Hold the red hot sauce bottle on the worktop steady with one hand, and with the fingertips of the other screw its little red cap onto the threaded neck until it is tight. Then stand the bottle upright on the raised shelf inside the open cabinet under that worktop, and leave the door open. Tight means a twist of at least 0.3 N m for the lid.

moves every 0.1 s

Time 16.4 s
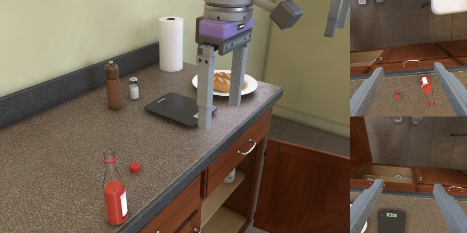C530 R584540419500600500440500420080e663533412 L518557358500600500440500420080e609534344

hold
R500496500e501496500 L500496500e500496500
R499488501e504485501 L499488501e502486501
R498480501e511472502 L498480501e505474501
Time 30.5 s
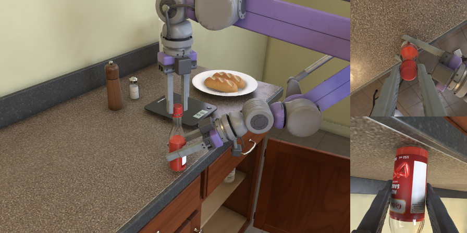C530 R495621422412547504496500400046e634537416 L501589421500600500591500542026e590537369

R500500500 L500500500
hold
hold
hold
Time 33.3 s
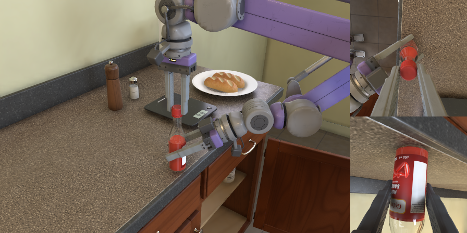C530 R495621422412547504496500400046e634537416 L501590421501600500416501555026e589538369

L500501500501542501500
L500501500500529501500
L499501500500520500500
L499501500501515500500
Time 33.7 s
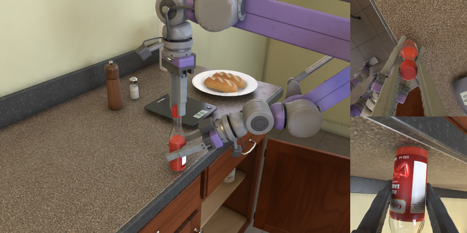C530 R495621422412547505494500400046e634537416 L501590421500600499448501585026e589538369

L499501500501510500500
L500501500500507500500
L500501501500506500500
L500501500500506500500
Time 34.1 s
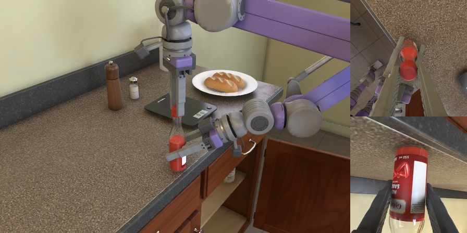C530 R495621422412547506494500400046e634537415 L501590422500600500459500591026e589538369

L500501500500506500500
L500501500500505500500
L500501500500505500500
L500501500500506500500
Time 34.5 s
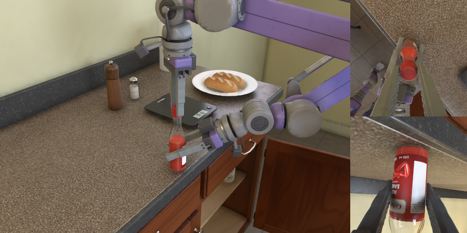C530 R495621422412547506494500400046e634537415 L501590422500600500465500594027e589537369

L500501500500506500500
L500501500500506500500
L500501500500506500500
L500501500500506500500
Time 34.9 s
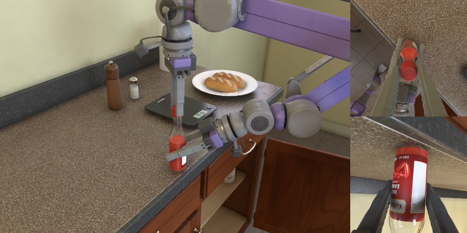C530 R495621422412547506494500400046e634537415 L501590421500600500471500596027e590537369

L500501500500506500500
L500501500500506500500
L500501500500505500500
L500501500500505500500
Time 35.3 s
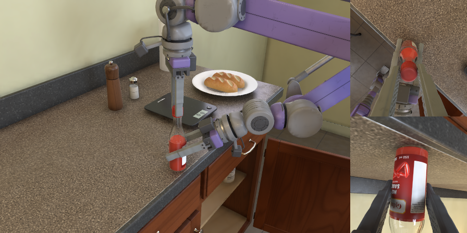C530 R495621422412547505494500400046e634537416 L501590421500600500476500597027e590537368

L500501500500506500500
L501501500500506500500
hold
hold
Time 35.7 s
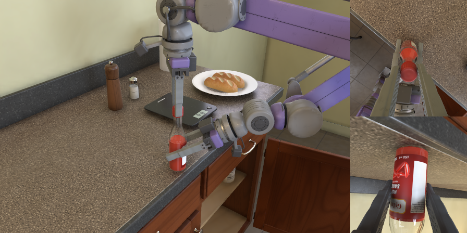C530 R495621422412547505494500400046e634537416 L501590421500600500481500598027e590537368

hold
L500500500500500500500
hold
hold
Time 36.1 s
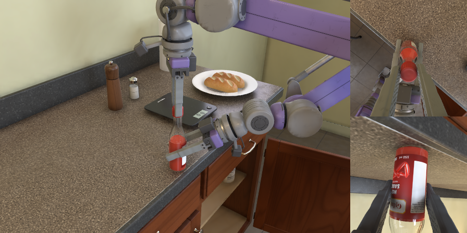C530 R495621422412547505494500400046e634537416 L501590421499600500481500598027e590537368

hold
L500500500500501500525
hold
hold
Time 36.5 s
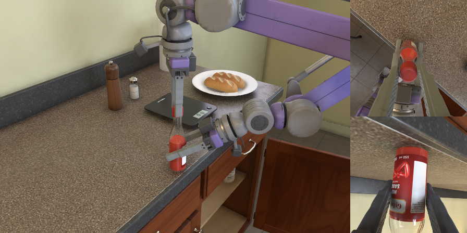C530 R495621422412547505495500400046e634537416 L501590421500600500481500598030e590537368

hold
hold
hold
hold
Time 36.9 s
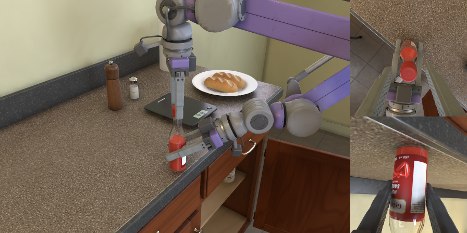C530 R495621422412547504496500400046e634537416 L501590421500600500482500598052e590537368

hold
L502491499499501500500
L503482495
L507482482
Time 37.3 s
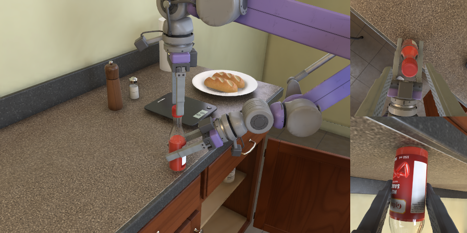C530 R495621422412547504496500400046e634537416 L502586421500600499483501598052e590537368

R501498501 L511486467
R504490502 L514490458
R509481504500501500500 L515493455500500499500
R523482513500503500500 L516495455
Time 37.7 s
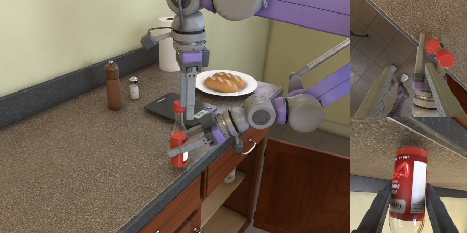C530 R496617423412547504495500400046e637535416 L507582404500600500482500598052e600527359

R537490521500505500500 L515497455
R545496525500505500500 L515498455
R546499526500505500500 L515498455
R546502526500506500500 L515498455
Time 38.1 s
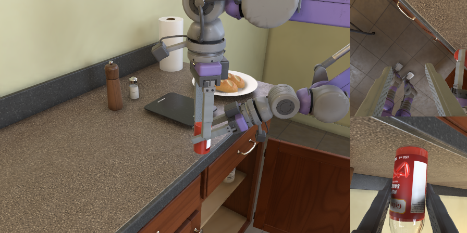C530 R514614433412547511488500401046e649527418 L515581385500600500482500598052e613520350

R545505526500506500500 L515499457
R544510526500506500500 L512500465
R544515525500506500500 L509500476
R542520524500506499500 L504500488
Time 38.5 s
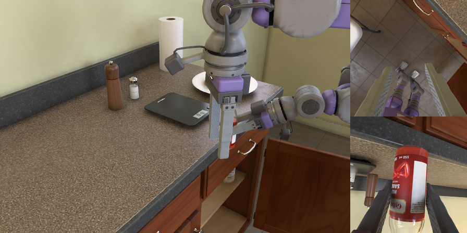C530 R533618445413546518479500402046e657523420 L520580370500600500483500598052e622517345

R540524524500506499500 L501500496
R537529522500507500500
R534531520500506500500
R527526516500505499500
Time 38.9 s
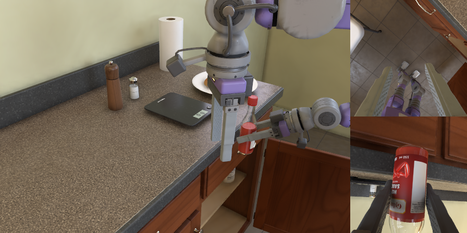C530 R548629454415546526471500404046e653525424 L521580368500600500483500598052e622516345

R519520511
R510511505500502499500
hold
hold
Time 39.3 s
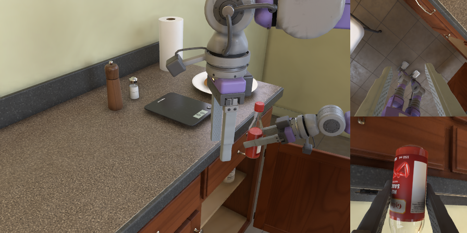C530 R555636458417547529467500406046e650528426 L521580369500600499483501598052e622516345

hold
R500502500 L501502499
R502507499e503506499 L501507499e500506499
R503513498499500500500e509512497 L501513499e500514499
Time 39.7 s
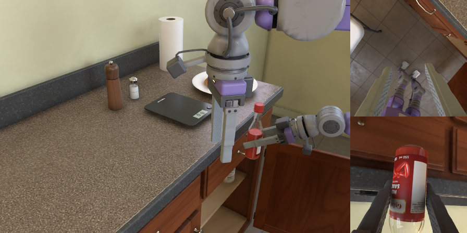C530 R555636458417547529467500406046e649529427 L521581368500600499483501598052e622517345

R503519497e514519494 L502519498500500499500e499523498
R502520498e514522495 L503520498e499527499
R499523500e509525496 L500524500e500527499
R497522502e508523497 L498524502e500525499
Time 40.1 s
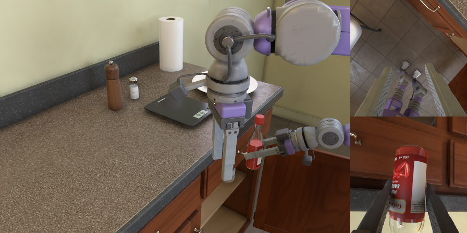C530 R556647457417547529467499406046e653539425 L522592368501600499483501598052e622528344

R498519502e510520496 L498519502e500524499
R500516501e510519496 L499517500e500523499
R500517500e508520497 L500518499e500523499
R499517500e507520497 L500518500e501522499
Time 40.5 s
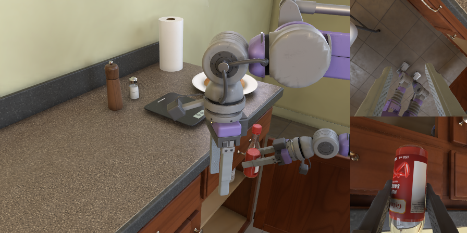C530 R555656458417547529467499406046e656548424 L521601368501600499483501598052e621538344

R499518501e506519498 L499518501500500501500e501522499
R500519501e504520499 L499520501e501521499
R500520501e502521499 L500520500e500521500
R500520501501500500500e502520499 L500520500e499521500
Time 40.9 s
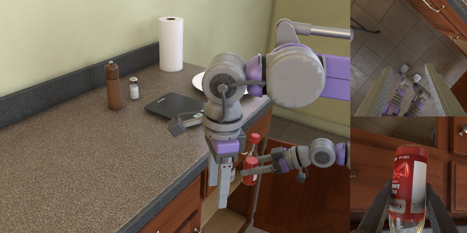C530 R555665458417547529467499406046e658557423 L521609368501600499483501598052e621548344

R499519500e502520499 L499520500e499520500
R499518500e502519499 L500519501e499520500
R500519500e502519500 L500519500e500520500
R501520500e501519500 L500520500e500520500
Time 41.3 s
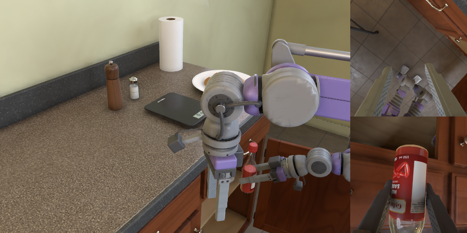C530 R555673458417547529467500406046e659566423 L521618368501600499483501598052e621556344

R500519500e501519500 L500519500e500520500
R499518500e503518499 L500518500e500521501
R500514500e505517499 L500515500e499521501
R500509500e506511498 L500510500e500516501
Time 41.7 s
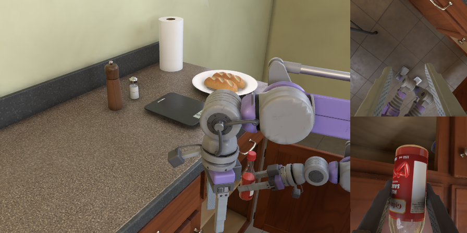C530 R555681458417547529467500406046e660574423 L521625368501600499483501598052e621566344

Re502505500 Le500507500
hold
hold
R501512502
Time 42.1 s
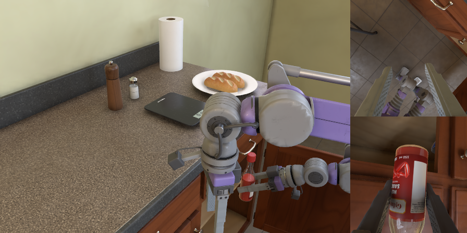C530 R555682458417547529467500406046e661575423 L521626368501600499483501598052e621567344

R500525505500501500500
R499539508500502500500
R499549509500502500500
R500553510500502500500
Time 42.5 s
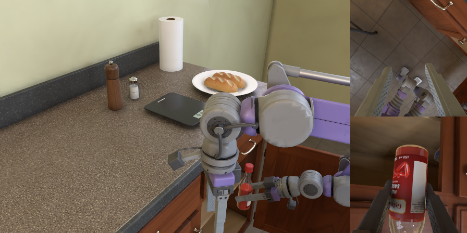C530 R554697461417546531465500406046e648587428 L521626368501600499483501598052e621567344

R500554510499503499500
R499554511499503499500
R497553512500503499500
R491549518500503499500
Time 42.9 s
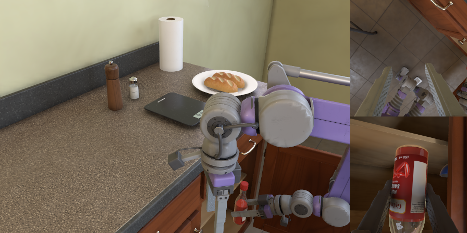C530 R553721466418546534461500408046e634608435 L521626368501600499483501598052e621567344

R485543525500503499500
R477531532500503499500
R469519537500503500500
R465512539500503500500
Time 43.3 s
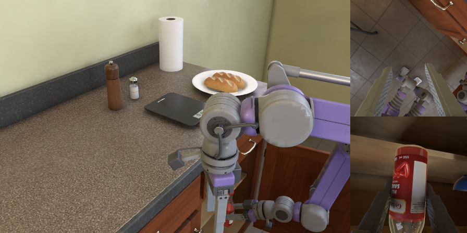C530 R543736479420547538457500410046e629623440 L521626368501600499483501598052e621567344

R463508539500503500500
R461505538500503500500
R461503536
R465502532500501501500
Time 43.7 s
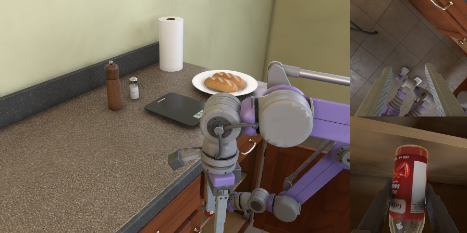C530 R526739495422547541454500411046e628633443 L521626368501600499483501598052e621567344

R471501528500501501500
R479500520
R487499512500501500500
hold
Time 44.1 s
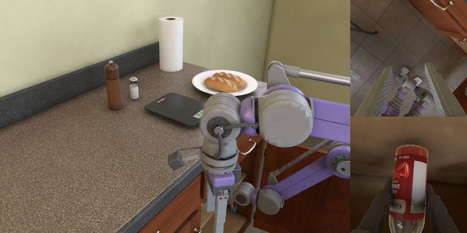C530 R516740504422547542452500412046e628642444 L521626369501600499483501598052e621567344

R498499500
hold
R500499500
hold
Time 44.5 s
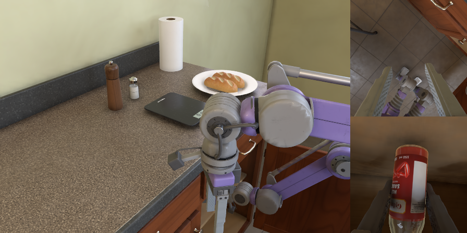C530 R516740504422547542452500412046e628642444 L521626369501600499483501598052e621567344

R500502500
R500505500
R500505500
R500505500
